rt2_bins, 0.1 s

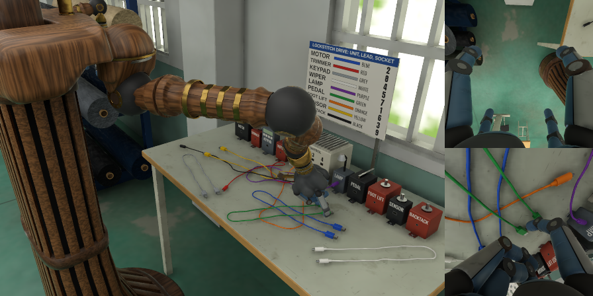R 616 -521 840, 36 -20 -91, 79 -45 41, 0, tips 0 32 126, 35 0 179, 0 -29 68, -35 0 179. L 400 649 1162, 0 0 -100, 67 -74 0, 195, tips 0 110 179, 110 0 179, 0 -110 179, -110 0 179. Base. Camera -351 -1149 1640, 57 69 -45, 77 -64 -2

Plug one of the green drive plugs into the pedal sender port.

0 128 128 124 128 128 128 255 128 128 128 128 128 128 128 128 128 128 128 128 128 128 128 128 128 128 0 128 128 128 128 128 128 128 128 128 128 128 128 128 128 128
